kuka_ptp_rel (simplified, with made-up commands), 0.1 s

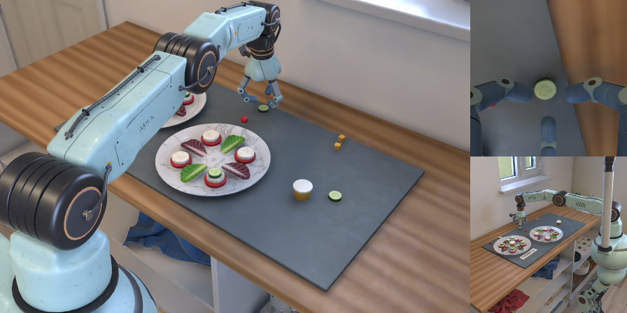R joints -13 72 26 -2 70 59, 711 168 43, 10 2 -99, 70 -72 6, 38, tips 0 -27 133, 24 13 132, -23 13 132. Torso joints 303. Base. Camera -267 -574 829, 59 51 -63, 65 -76 -2

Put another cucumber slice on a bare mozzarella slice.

PTP_REL {A1 -0.01, A2 -0.02, A3 0.18, A4 -0.01, A5 -0.17, A6 0.02}
GRIP(38.5)
